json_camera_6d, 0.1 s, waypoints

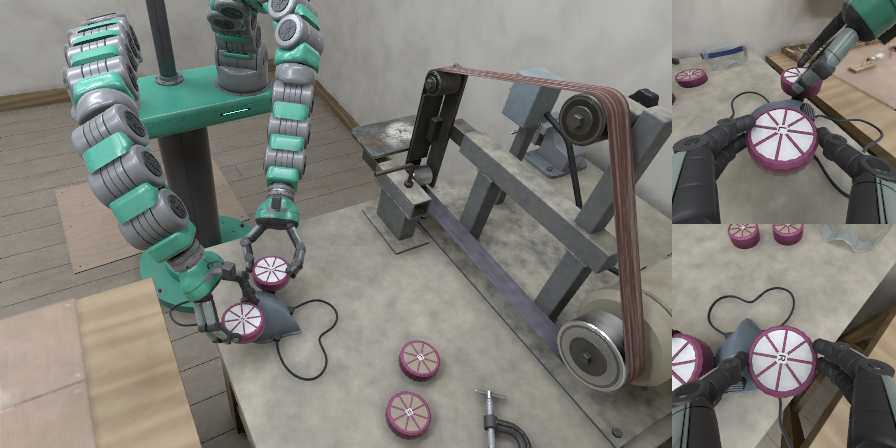R -174 172 833, 48 75 46, -33 64 -69, 70, tips 0 -47 145, 12 39 146, -12 42 147. L -133 89 933, -8 94 -33, -100 -9 1, 67, tips 0 42 145, 12 -39 146, -12 -44 147. Camera 1610, 8 -71 -70
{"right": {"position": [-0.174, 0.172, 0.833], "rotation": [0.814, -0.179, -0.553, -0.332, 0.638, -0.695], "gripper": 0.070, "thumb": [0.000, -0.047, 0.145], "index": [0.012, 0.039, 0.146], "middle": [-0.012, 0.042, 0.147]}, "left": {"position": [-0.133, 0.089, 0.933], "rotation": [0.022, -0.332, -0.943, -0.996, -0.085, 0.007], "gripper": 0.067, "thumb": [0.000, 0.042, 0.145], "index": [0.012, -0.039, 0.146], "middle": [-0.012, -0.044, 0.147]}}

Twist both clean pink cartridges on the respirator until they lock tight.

{"right": {"position": [-0.174, 0.174, 0.839], "rotation": [0.658, 0.011, -0.753, -0.663, 0.482, -0.572], "gripper": 0.055, "thumb": [0.000, -0.030, 0.143], "index": [0.012, 0.027, 0.145], "middle": [-0.012, 0.028, 0.145]}, "left": {"position": [-0.164, 0.089, 0.940], "rotation": [0.035, -0.322, -0.946, -0.994, -0.106, 0.000], "gripper": 0.052, "thumb": [0.000, 0.016, 0.140], "index": [0.012, -0.015, 0.142], "middle": [-0.012, -0.014, 0.142]}}
